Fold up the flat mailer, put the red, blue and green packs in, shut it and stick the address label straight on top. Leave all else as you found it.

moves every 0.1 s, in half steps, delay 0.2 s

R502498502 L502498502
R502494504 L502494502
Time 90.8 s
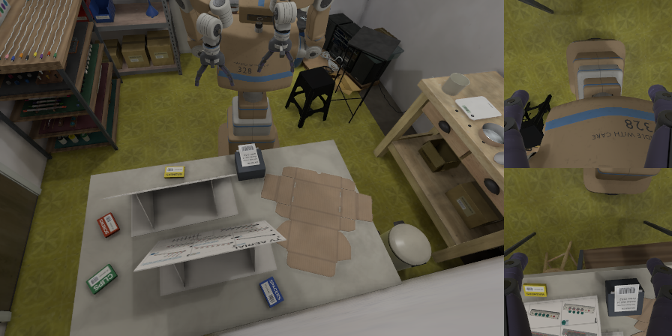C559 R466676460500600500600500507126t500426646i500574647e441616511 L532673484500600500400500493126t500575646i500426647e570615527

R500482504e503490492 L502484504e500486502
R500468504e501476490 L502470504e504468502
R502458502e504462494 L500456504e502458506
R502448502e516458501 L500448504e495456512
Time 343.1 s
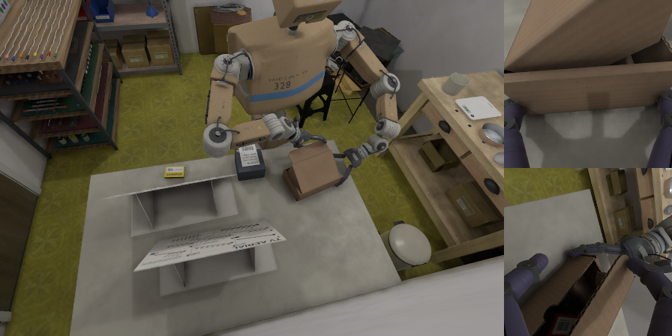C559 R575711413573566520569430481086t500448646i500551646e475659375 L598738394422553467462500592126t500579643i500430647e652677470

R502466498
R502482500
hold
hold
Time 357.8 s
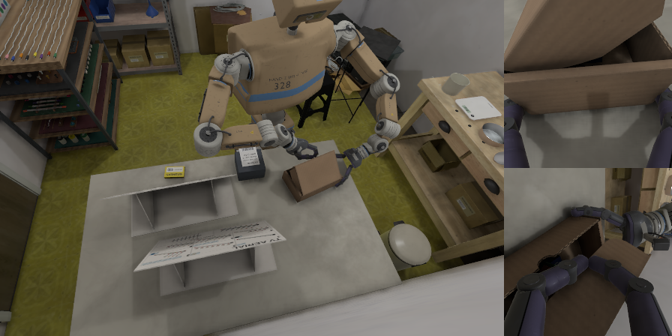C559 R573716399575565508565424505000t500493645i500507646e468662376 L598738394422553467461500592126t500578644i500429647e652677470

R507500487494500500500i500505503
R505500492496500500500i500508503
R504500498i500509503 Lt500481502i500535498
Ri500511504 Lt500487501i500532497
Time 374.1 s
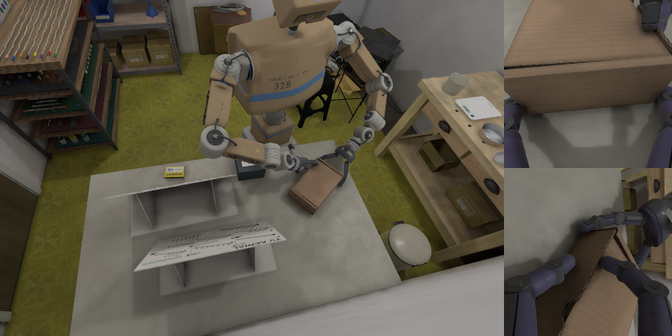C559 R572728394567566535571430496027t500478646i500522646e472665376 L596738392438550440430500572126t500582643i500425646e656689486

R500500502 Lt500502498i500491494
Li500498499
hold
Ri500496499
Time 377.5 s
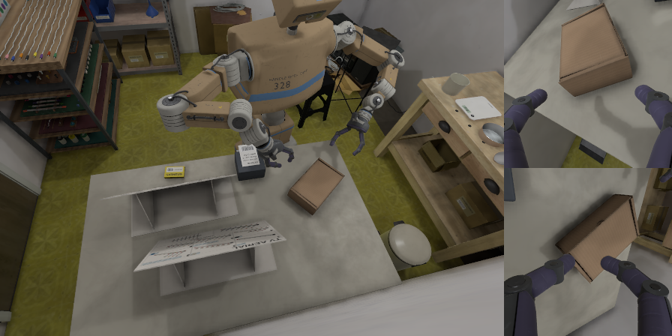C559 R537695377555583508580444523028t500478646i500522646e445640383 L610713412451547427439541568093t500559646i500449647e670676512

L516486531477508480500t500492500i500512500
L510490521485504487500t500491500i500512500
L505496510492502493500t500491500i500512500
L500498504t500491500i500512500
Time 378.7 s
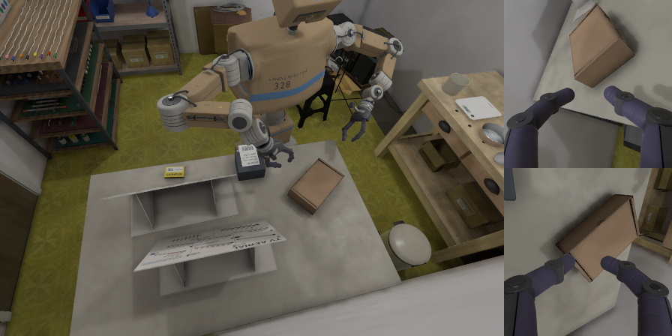C559 R537695377555583508580445523028t500478646i500522646e445640383 L616710421454539420456568559028t500525646i500481646e671671527

B486489516
Li500499500 B480484523
B474478531
B469473537
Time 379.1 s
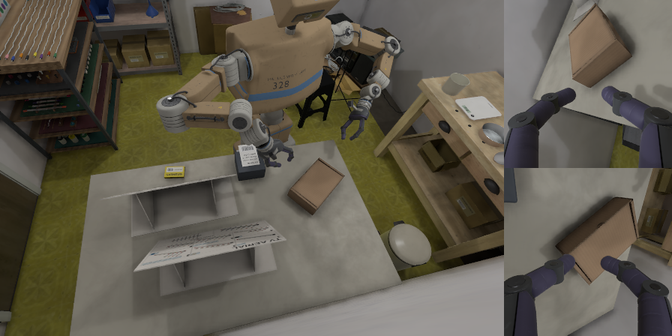C559 R536695378555583510580445525028t500478646i500522646e444640383 L614710424456539419455568558028t500523646i500479647e666671532

B465469542
B460465548
B457462552
B454459555
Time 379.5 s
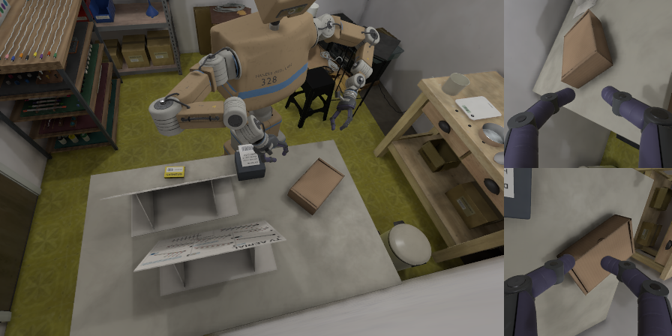C559 R530695385553583517576445535028t500478646i500522646e438640377 L602710441467539414448568551028t500523646i500478647e636671557

B453458556
B450456559
B450456560
B452457558
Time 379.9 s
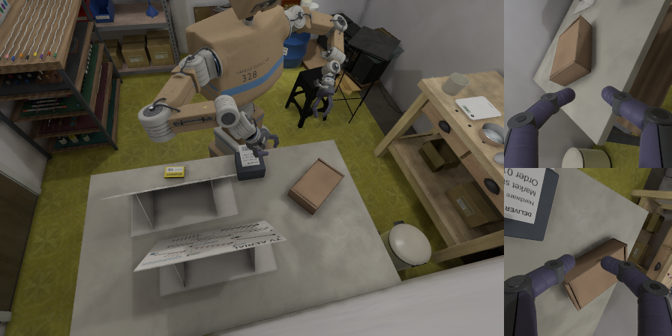C559 R523695392550583524570445545028t500478646i500522646e433640372 L586710458479539410441568543028t500523646i500478647e607671575

B454458556
B456460554
B459464550
B461466546
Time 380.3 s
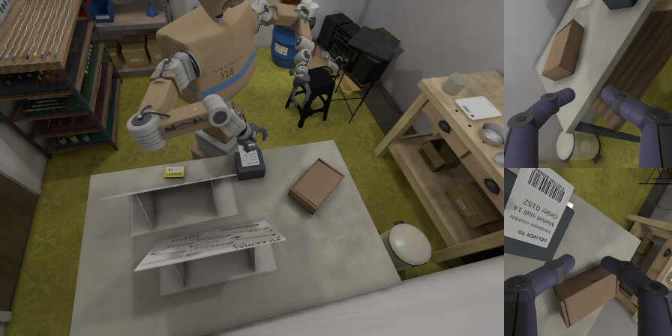C559 R511695400544583534560445558028t500478646i500522646e428640361 L559710476498539408434568531028t500523646i500478647e553671597

B466471540
B471475534
B478481526
R502498502 B483486520
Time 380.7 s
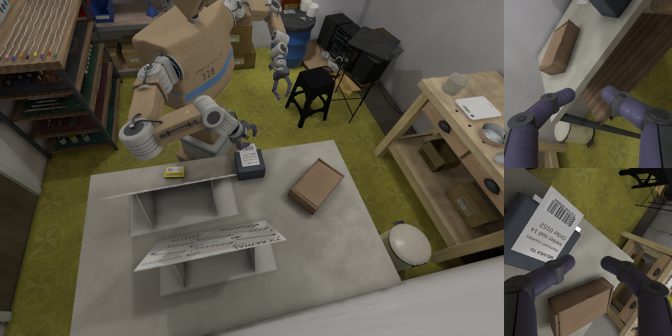C559 R504695403540583539552445565028t500478646i500522646e426640356 L542710485509539408430568522028t500523646i500478647e526671604

B489491512
B495496505
hold
hold
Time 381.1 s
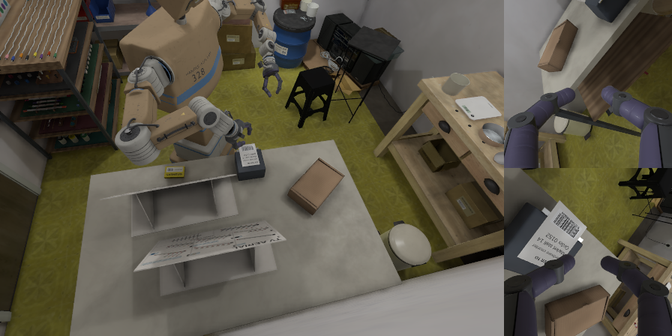C559 R499695405537583541548444568028t500478646i500522646e424640352 L533710489515539409429568518028t500523646i500478647e508671606

hold
hold
hold
hold
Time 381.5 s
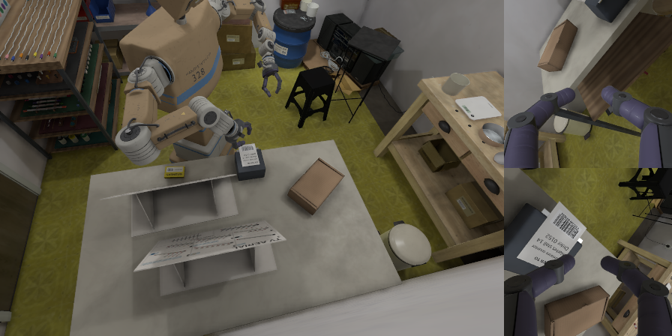C559 R500695405537583541548445568028t500478646i500522646e424640352 L533710489515539409429568518028t500523646i500478647e508671606

hold
R490490497 L493500489500500496500
R480480494 L486502477499502492500
R467466487 L473506458497504486500
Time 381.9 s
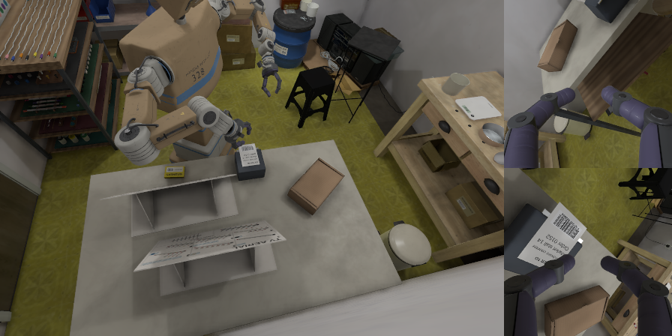C559 R499695405537583541548445568028t500478646i500522646e424640352 L533710489515539409429568518028t500523646i500478647e508671606

R453454482 L463512439496506478500
R449448480 L454516420496506472500
R451450482 L451518410496506470500
R463462487 L449518408497506468500
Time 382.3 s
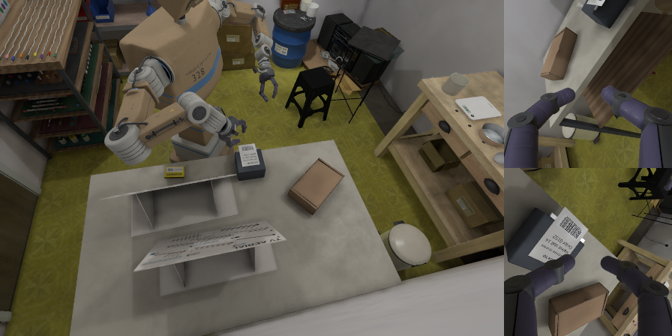C559 R493688402538583541548444568028t500478646i500522646e417638352 L528712480516536408437576519028t500523646i500478647e510679600

R477474492 L447520406495508467500e487580411
L449520408495508467500e479572410
R496494502 L449520408495506467500e469568407
L447520408495506467500e463558405
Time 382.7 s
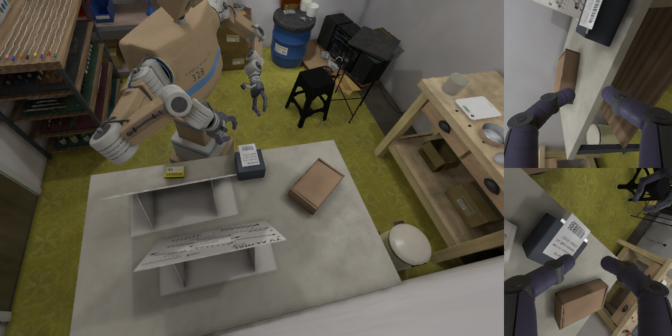C559 R485680399538583541548444568028t500478646i500522646e410637352 L516717457518528406461590519028t500523646i500478647e508701577

L449520410495506467500
L454516420496506470500
L461514431496506474500
L472510452497504482500
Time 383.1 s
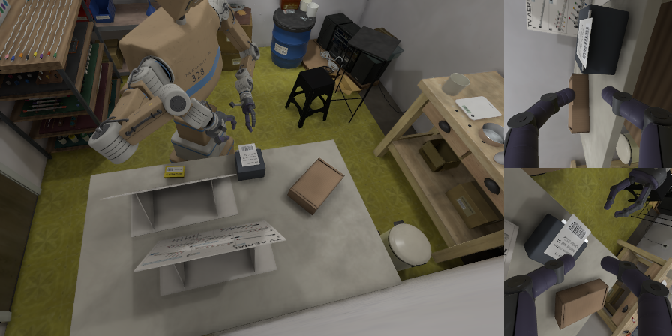C559 R485680399538583541548444568028t500478646i500522646e410637352 L506721438520520404482597517028t500523646i500478647e502710562

L482506473499502490500
L491500489
L496498498
hold
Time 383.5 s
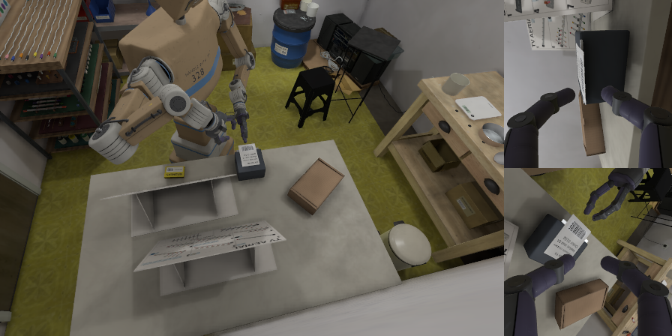C559 R485680399537583541548444568028t500478646i500522646e410637352 L500724426519516403497599515028t500523646i500478647e497714550

hold
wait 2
L500498504
L502498506
hold
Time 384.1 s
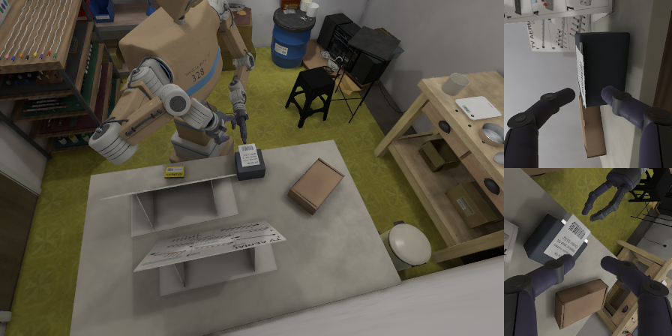C559 R485680399537583541548444568028t500478646i500522646e410637352 L500724426519516403497599515028t500523646i500478647e497714550

hold
hold
L498496496
L501496490
L501496482500502498500
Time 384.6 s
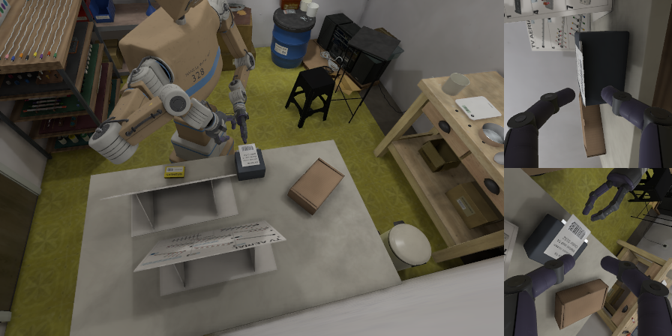C559 R485680399537583541548444568028t500478646i500522646e410637352 L500724427519516403497599515028t500523646i500478647e497714550

L502496476
L504498472
L504498474
L504496480
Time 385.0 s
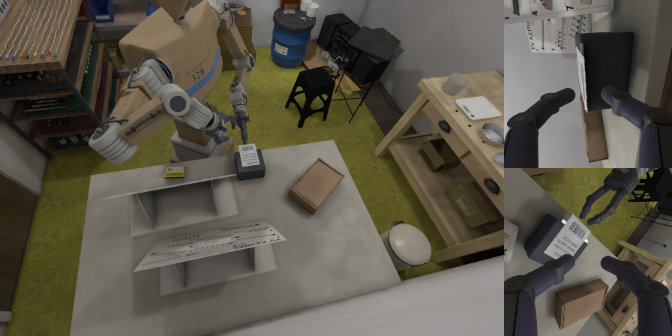C559 R485680399537583541548444568028t500478646i500522646e410637352 L501723421518516403498599516028t500523646i500478647e497713545

L503496490
L500496496
hold
hold
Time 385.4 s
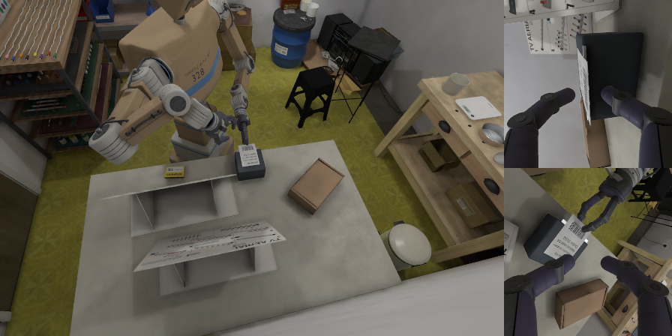C559 R485680399537583541548444568028t500478646i500522646e410637352 L501724417518516403498599516028t500523646i500478647e497713542

Lt500495500i500505500
hold
Lt500495500i500505500
Lt500495500i500505500
Lt500495500i500505500
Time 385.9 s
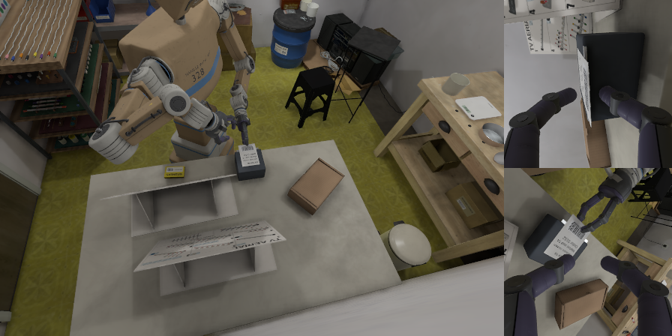C559 R485680399537583541548444568028t500478646i500522646e410637352 L501723417518516403498599516022t500519646i500481647e497713542

Lt500495500i500505500
Lt500495500i500505500
Lt500495500i500505500
Lt500495500i500505500
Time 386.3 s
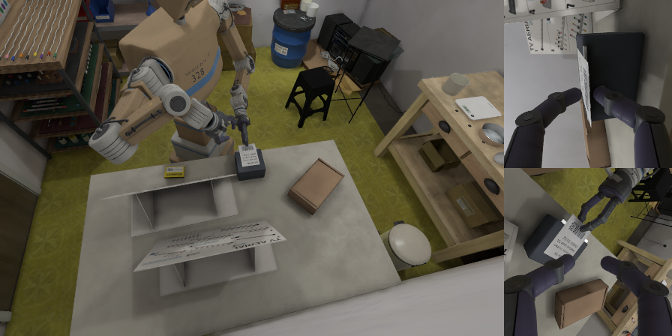C559 R485680399537583541548444568028t500478646i500522646e410637352 L501723417518516403498599516010t500514646i500487647e497713542

Lt500495500i500505500
Lt500495500i500505500
Lt500494497i500509496
Lt500487493i500520489
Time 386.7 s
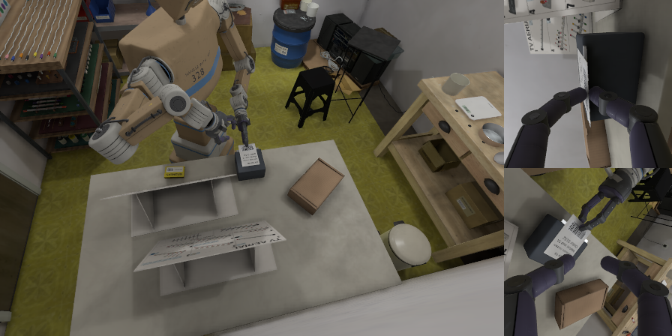C559 R485680399537583541548444568028t500478646i500522646e410637352 L501724417518516403498599516000t500508646i500492647e497713542

Lt500481488i500530481
Lt500481488i500529481
Lt500480489i500529482
L498494506t500481489
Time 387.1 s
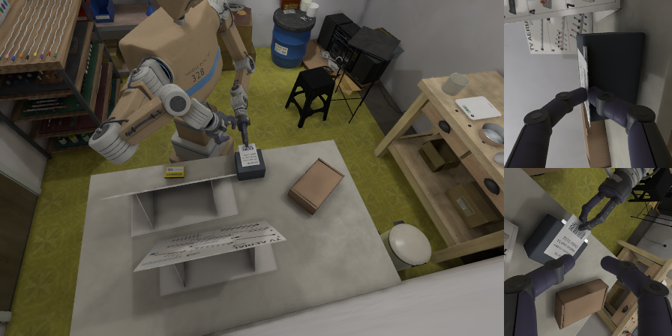C559 R485680399537583541548444568028t500478646i500522646e410637352 L501723417518516403498599516000t500505645i500494646e497713541

L498486506
L497472508e512494501
L497460512498500500500e516492503
L497446516e518490505
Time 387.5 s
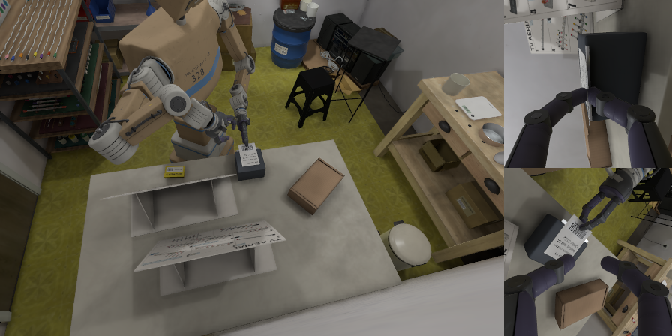C559 R485680398537583541548444568028t500478646i500522646e410637352 L501722417518516403497599516000t500505645i500494646e498712542

L496432520e522488506
L500424532e529484516
L502428546502502500500
L515440563506504500500
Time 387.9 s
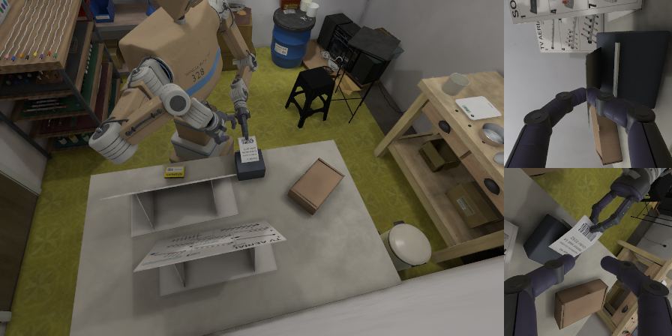C559 R485680399537583541548444568028t500478646i500522646e410637352 L501709421519515403497599515000t500505645i500494646e503710545

L528454578508506499500
L537472589508508499500
L547484598510510499500
L550490600512510499500e552414604
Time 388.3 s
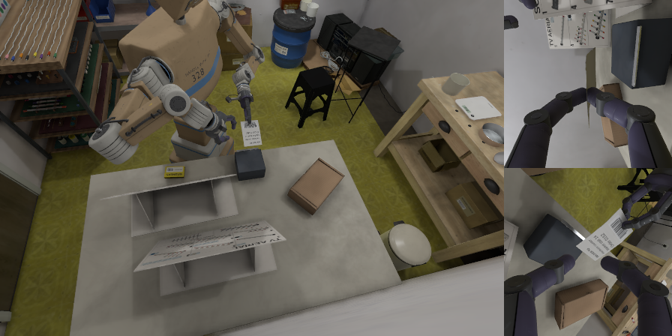C559 R485680399537583541548444568028t500478646i500522646e410637352 L505698435516520403498598520000t500505645i500494646e514701559

L550492602512510501500e536410605
L550494602514510501500e516412606
L550494602514510501500e498416600
L550492602512510501500
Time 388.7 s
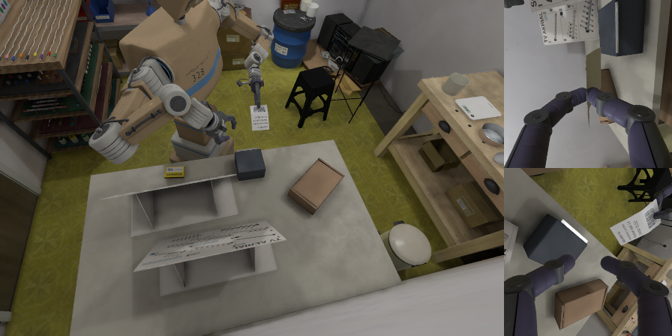C559 R485680399537583541548444568028t500478646i500522646e410637352 L516696456509528404500596528000t500505645i500494646e521684582

L548492600512510499500
L545492590512510499500
L540494577510508501500
L528494556506506500500
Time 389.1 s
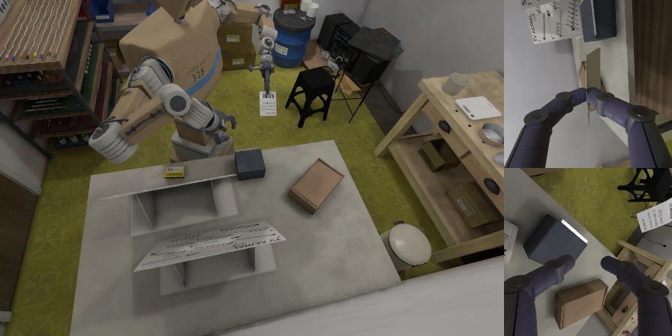C559 R485680399537583541548444568028t500478646i500522646e410637351 L527695478503537407503593537000t500505645i500494646e516668600

L517496535504504500500
L507498517
hold
hold
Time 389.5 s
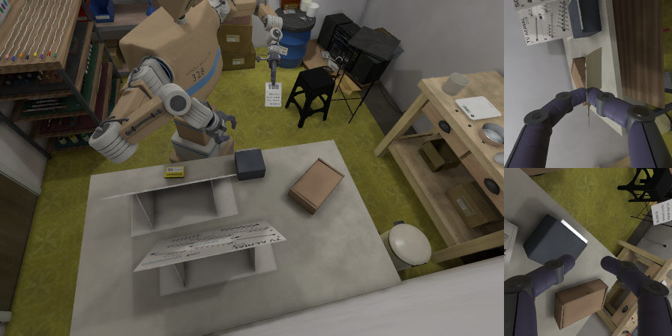C559 R485680399537583541548445568028t500478646i500522646e410637351 L532695488500541409505591541000t500505645i500494646e512664605

hold
hold
hold
L496498500
